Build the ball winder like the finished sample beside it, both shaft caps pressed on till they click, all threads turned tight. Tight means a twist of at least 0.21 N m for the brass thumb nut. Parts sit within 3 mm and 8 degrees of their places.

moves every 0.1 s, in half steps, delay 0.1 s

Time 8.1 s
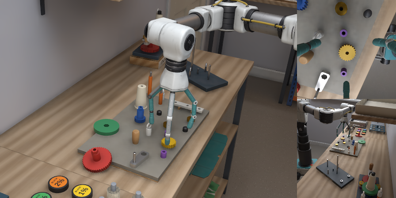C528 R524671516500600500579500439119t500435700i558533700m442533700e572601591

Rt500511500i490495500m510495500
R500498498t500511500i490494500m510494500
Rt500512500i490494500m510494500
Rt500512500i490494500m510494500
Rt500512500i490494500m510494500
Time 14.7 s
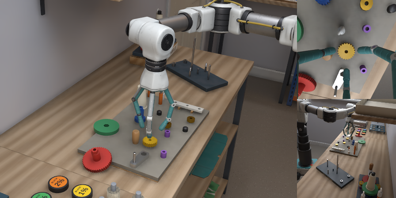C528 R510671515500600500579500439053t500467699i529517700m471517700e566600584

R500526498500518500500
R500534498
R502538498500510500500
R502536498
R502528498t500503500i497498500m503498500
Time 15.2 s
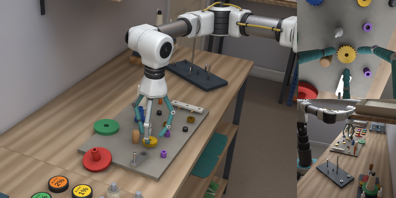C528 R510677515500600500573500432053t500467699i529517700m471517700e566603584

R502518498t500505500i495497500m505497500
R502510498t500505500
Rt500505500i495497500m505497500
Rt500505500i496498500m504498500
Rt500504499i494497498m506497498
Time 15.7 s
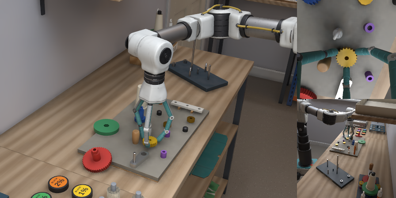C528 R510681515500600500573500431040t500474699i523513700m477513700e566605584

Rt500508497i489493496m511493496
Rt500512496i484490494m516490494
Ri485491495m515491495
R502486498
R502464498
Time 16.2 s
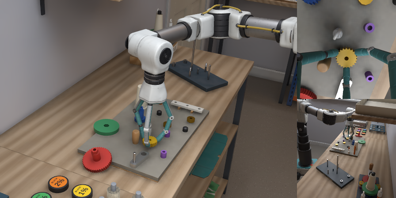C528 R510681515500600500573500431037t500475699i521512699m478513699e566605584

R502442498
R504426503502498500500e501462506
R511428522502496500500
R522442554500492500500
R537460589500488500500
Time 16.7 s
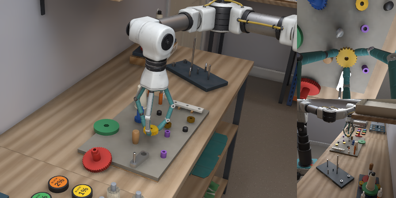C528 R511670517500600500573500432037t500475698i521512699m478513699e566600585

R547474616500484500500
R553482631500482500500
R556488638500480500500
R556490638500480500500
R556492638502480498500
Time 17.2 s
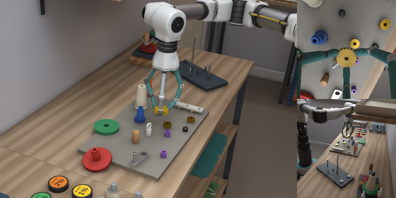C528 R520665541499600500581500441037t500475698i521512699m478513699e584597599

R556492638502482498500
R556494638502482498500
R558496638500482500500
R558496640500480500500
R556496640502480500500
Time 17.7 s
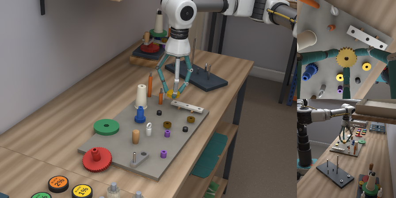C528 R531665569500600500588500452037t500475698i521512699m478513699e607596610

R556496640502482500500
R556496640502482500500
R556496638502482500500
R556496640502480500500
R556496640502480500500
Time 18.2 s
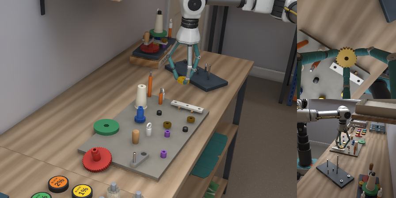C528 R542664598500600500593500464037t500475698i521512699m478513699e628595614

R556496640502480500500
R556496640502482500500
R558498638502482500500
R558498638502482500500
R555496634502482500500
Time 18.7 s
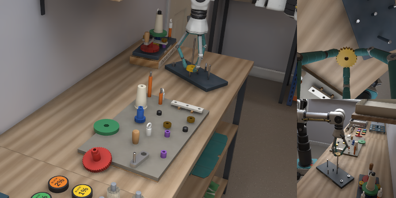C528 R553665626500600500597500476037t500475698i521512699m478513699e641593614

R550496625502482500500
R541502603502486500500
R530510571502490500500
R518524539
R510540516
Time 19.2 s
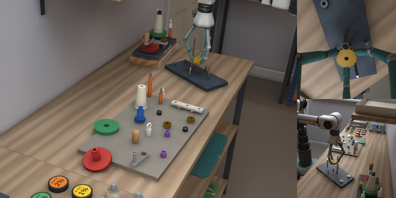C528 R561666648499600500599501486037t500475698i521512699m478513699e645592614

R505540505
R502528500
hold
hold
hold
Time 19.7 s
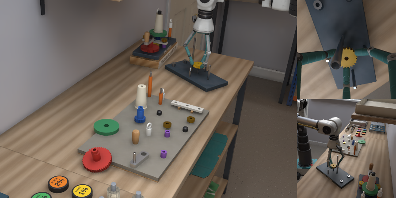C528 R562672650500600501599501487037t500475698i521512699m478513699e645592614

hold
R503496496
R502498498t500510497m515490495
R504502501
R504506501
R502510500
R502512498
R500512498
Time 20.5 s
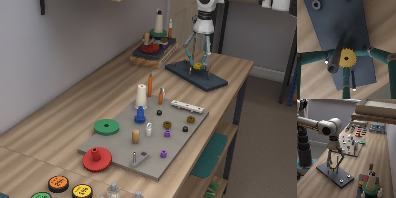C528 R562673650499600501599501487037t500475698i521512699m478512699e645592614

R503512496
R501512496500498500500
R501512496
R501512496
R503514496
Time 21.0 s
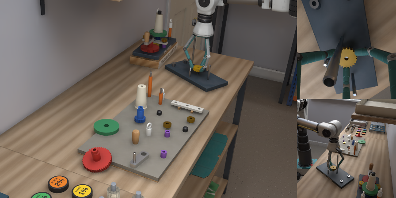C528 R562676650500600501599501487037t500475698i521512699m478512699e644593614

R503514496
R503514496
R500512498
hold
hold
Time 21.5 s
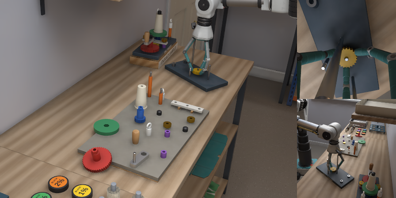C528 R562680650500600501599500488037t500475698i522512699m478512699e644593614

hold
Rt500508499i489494497m511493497
Rt500503499i496498499m504498499
R503496496t500499500i501500500m499500500
Rt500499500i501501500m499501500
Rt500498500i501501500m498501500
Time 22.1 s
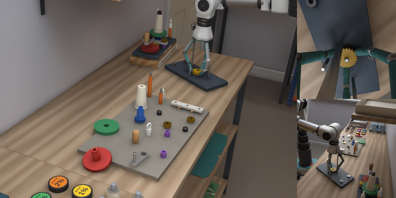C528 R562680650500600501599500488040t500474698i523513699m477513699e644593614

Rt500498500i501501500
Ri501501500
Rt500500499
Rt500499500i502501500m498501500
Rt500498501
R500492498i502501500
R500474498
R501452496
R501432494
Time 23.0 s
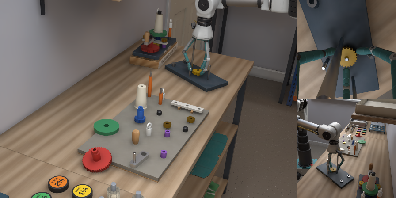C528 R562678650500600500599500488048t500470699i526515699m474515699e644593614

R500424488
R492436460500496500500
R482456429500490500500t500502500i498499500m502499500
R473474395500484498500t500504500i494496500m504498500
R468484374500482498500t500504500i497498500
